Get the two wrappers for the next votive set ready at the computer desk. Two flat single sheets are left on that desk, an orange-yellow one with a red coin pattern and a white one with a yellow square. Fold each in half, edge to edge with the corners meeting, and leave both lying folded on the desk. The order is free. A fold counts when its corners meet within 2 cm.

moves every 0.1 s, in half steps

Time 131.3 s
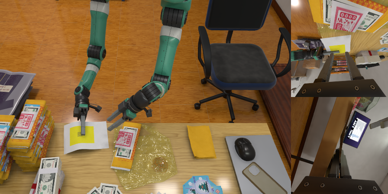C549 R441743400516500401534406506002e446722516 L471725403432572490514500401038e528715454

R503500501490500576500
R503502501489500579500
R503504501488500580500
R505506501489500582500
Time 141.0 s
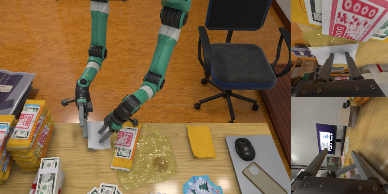C549 R444727397515503401499600503080e448722518 L459747400444583491515500401038e520714456

R491492606 L499496503
R490496611 L498484501
R491500613 L498468504
R494504606 L496458505
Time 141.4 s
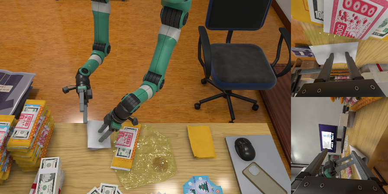C549 R442726415515503401499600503080e451728535 L459745401445583491515500401038e519713456

R513514579 L497452507
R535528547 L498452508
R552536520 L498450508
R555538509 L498454508
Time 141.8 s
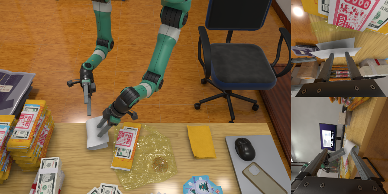C549 R446730426515502401499600502080e454729546 L459737402445583491516499401038e518712454

R538528505 L499468505
L499482503
hold
R502500499 L500500500
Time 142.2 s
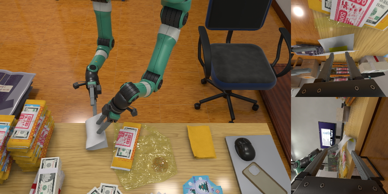C549 R451734427515502401499600502080e455729547 L458732403445583491516500401038e517711453

hold
R500500496500498500500
R493500474500492500500
R488500449500486500500
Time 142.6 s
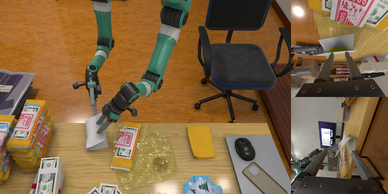C549 R451734426517502401499600502080e454729546 L458732403445583491515500401038e517711453

R489500420500484500500
R496500404
R506500394
R509500394
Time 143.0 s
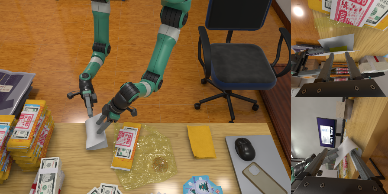C549 R450734411524502403499600502080e450727530 L458732403445583491516500401038e517711453

R504502411
R496504435503500501500
R493510465
R493512485 L499502503
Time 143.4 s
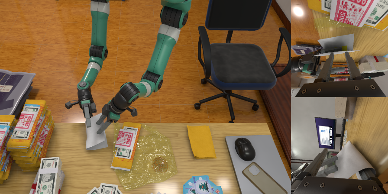C549 R450734398524502403499600502080e448722517 L458732403445583491516500401038e517711453

R496512498 L503514505500492500500
L507530508500484500500
R500504500500500500500 L510544508500484500500
L510548508500488500500
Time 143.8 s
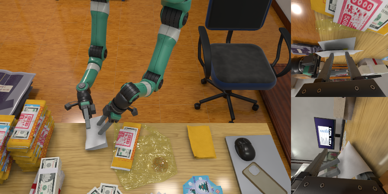C549 R450735397524503403499600502079e447722516 L459736404446583487522500402038e518714457

L509544506
L508540505500498500500
L507536503
L505532501
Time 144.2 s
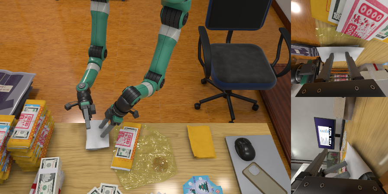C549 R450735397524503403499600503079e447721516 L460744405446583486524500403038e521717460

L503528501
L500522500
L500514500
R501502502
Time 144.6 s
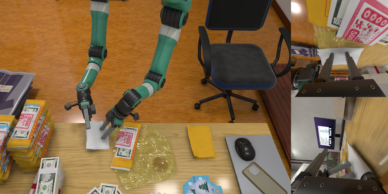C549 R450735397524503403499600503079e447721516 L461747405446583486524500403038e521717462

R500498504
R498496508
R495494522
R490494537
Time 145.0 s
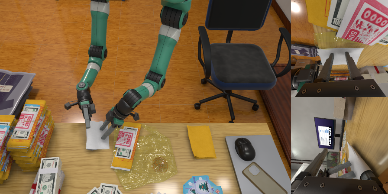C549 R450734398524503403499600503080e448722517 L461747405445583486524500403038e522718462

R484496559
R479500578
R477500593
R477500601
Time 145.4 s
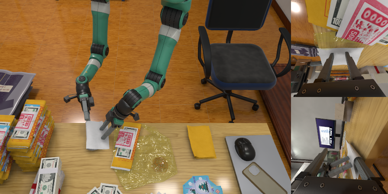C549 R446734410524503403499600503080e449726528 L461747405445583487524500403038e522718461

R477500601
R478500595
R485500568
R493498535
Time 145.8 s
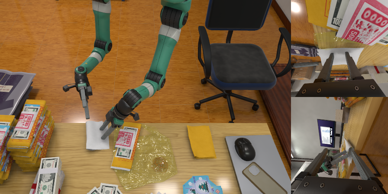C549 R442734426524503403499600503080e452729542 L461747405445583486524500403038e522718461

hold
hold
hold
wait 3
R499500498
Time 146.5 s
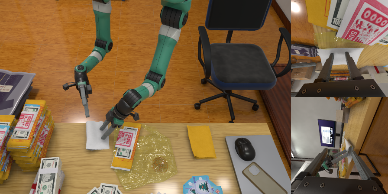C549 R442734427524503403499600502080e452729543 L461747405445583486524500403038e522718462

hold
hold
hold
R507502481
R515502463
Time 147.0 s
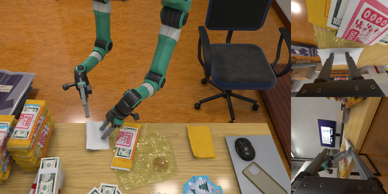C549 R442734426524503403499600503080e452729542 L461747405445583486524500403038e522718462

R519502446
R519500442
R516500434
R518500426
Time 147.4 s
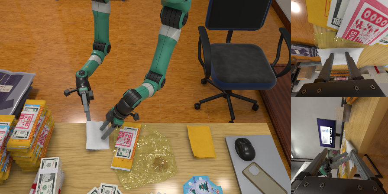C549 R446734417524502403499600502080e450728534 L461747405445583486524500403038e522718462

R521500415
R521500410
R520500420
R514502438
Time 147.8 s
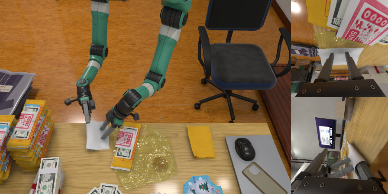C549 R449734402524502403499600502080e448724521 L461747405445583486524500403038e522718462

R509506464
R502508485
R501508497 L501502502
L500496500
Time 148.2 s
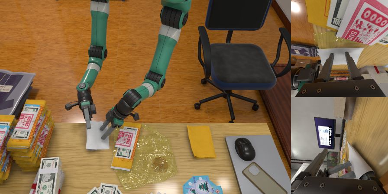C549 R450735397524502403499600502079e448722516 L461747405445583486524500403038e521718462

L496494500
L490492499
L486494499
L485498498
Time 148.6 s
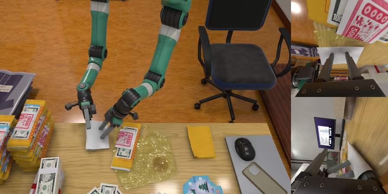C549 R450735397524503403499600503079e448722516 L459746405446583486524500403038e520717461

L486502497
L487504498
L492510498
L496514500
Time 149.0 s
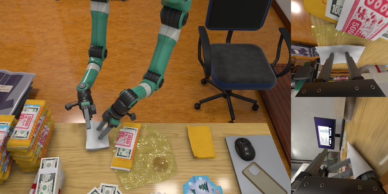C549 R450735397524503403499600503079e448722516 L457747404446583486524500403038e519716460

hold
hold
hold
L501500502
R498502501501500497500 L501492502
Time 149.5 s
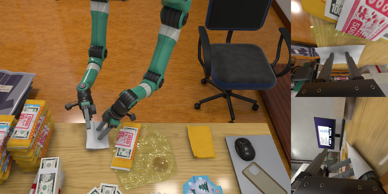C549 R450735397524503403499600503079e448721516 L457747404446583486524500403038e519716461

R493502500502500485500
R486502499507500470500
R480502498509500457500 L500498500
R477504497510502452500
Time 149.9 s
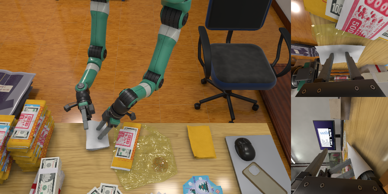C549 R449735396524503403513599506079e447721515 L457746404446583486524500403038e519716460

R475506497511502449500
R476508496512502451500
R483508499509500464500 L500500500
hold
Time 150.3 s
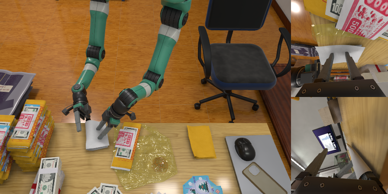C549 R445735396524502403540591512079e445720513 L457746404446583486524500403038e519716460

L500504500
L500510500
L501514502
L501514502
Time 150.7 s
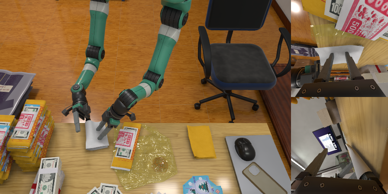C549 R444735395524502403542590513079e445720513 L457747404446583486524500403038e519716460

hold
hold
hold
R505500504497502511500
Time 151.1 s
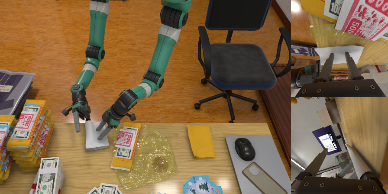C549 R444735395525503403542590513079e445720513 L457747404445582486524500403038e520716461

R512498504494500525500
R516496507492500533500
R518496506491500536500
R518496506490500537500
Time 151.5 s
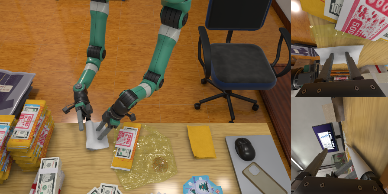C549 R447735396524503403524597509079e446721514 L457747404445582486524500403038e520716461

R519496507491500538500
R519496507491498538500
R515498510491498536500
R506500522494498525500
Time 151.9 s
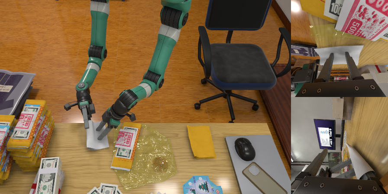C549 R450734397524502403502600503080e447722516 L457747404445582486524500403038e519716461

R497500537
R488500561
R482500579 L501508502
R479500592 L498508501
